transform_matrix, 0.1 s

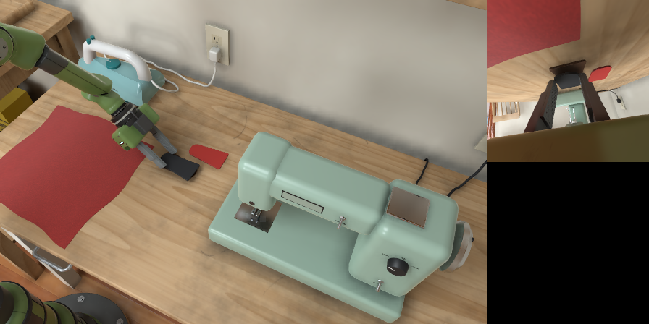R 496 166 21, 49 -52 -71, 73 69 0, 39. Camera 469 -416 788, 21 55 -81, 94 -33 2
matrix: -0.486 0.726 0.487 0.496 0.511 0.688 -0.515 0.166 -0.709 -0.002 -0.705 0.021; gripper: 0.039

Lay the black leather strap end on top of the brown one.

matrix: -0.486 0.725 0.488 0.495 0.512 0.689 -0.513 0.170 -0.708 0.000 -0.706 0.014; gripper: 0.029
